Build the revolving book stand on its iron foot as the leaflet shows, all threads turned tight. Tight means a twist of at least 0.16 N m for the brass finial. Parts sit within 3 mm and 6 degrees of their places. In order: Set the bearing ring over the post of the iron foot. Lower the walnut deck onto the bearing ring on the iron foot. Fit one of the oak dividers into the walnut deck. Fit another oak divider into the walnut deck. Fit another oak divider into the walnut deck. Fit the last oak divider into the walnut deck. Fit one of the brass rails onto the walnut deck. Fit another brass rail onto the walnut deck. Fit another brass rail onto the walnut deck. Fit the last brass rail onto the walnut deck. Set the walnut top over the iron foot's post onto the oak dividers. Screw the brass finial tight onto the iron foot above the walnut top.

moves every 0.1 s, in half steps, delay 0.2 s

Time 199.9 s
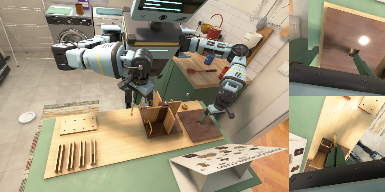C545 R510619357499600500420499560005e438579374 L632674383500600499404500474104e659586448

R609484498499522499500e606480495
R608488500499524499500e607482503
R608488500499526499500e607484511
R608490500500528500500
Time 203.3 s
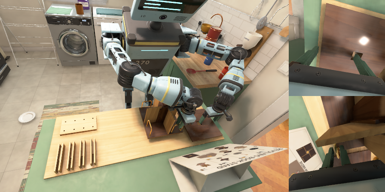C545 R570658357499600500474500597022e497595376 L632680383500600500404500474104e659591448

R492426500
R480412502
R452418502e451446486
R424436504
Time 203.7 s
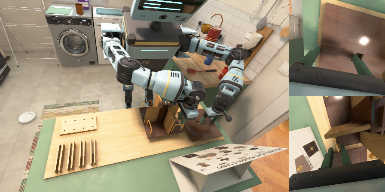C545 R569645357500600500474500597022e496590376 L632681383500600500404500474095e658592447

R408452505
R402462505
R399468505
R398472506e400484496
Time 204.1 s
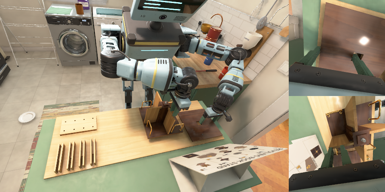C545 R553632358500600499474501597022e480580372 L632681383500600500404500474095e659592447

R398476506e401484503
R397478505e401490509
R395482506e401496515
R395486506e400502520
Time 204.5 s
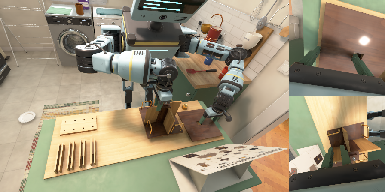C545 R530626359500600499474501597022e458577371 L632681383500600500404500473095e659592447

R395486506e406502526
R394488505e404504533
R395490506
R395492506
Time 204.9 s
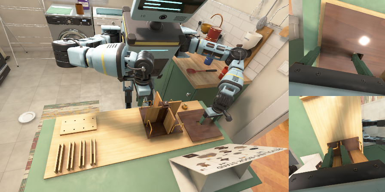C545 R508622360500600499474501597022e436577375 L632681383500600500404500473095e659592447

R395496506
R395500506
R397506505
R402512505
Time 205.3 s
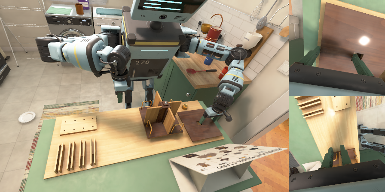C545 R484621362500600499474501597022e415580385 L632681383500600500404500473095e659592447

R421520504
R448526503
R474518502
hold
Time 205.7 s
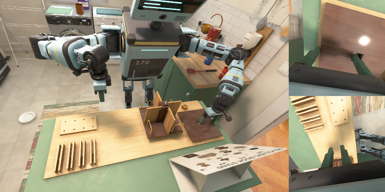C545 R465624363500600500474500597022e400585397 L632681383500600500404500473095e659592447

R501500499
hold
L500496500
L500476500
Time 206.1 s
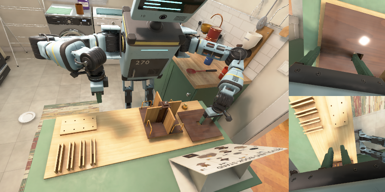C545 R464626363500600500474500597022e398587400 L632681383500600500404500473095e659592447

L499446499
L499416499
L500396500
L500388500
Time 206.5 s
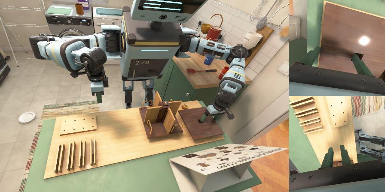C545 R464626363500600500474500597022e398587400 L632673383500600500404500474095e659590448

L499388499e500456514
L497390500e495456513
L487392498e494460508
Re499496501 L459412498e487464493
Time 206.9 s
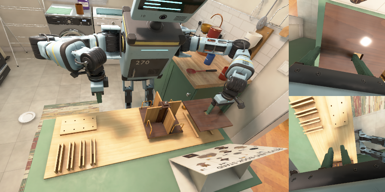C545 R464626363500600500474500597022e398587400 L632649383500600500403500474095e660581453

L425432497e478464474
L404446495e471462464
L398460495e466468455
L395470495e463468455
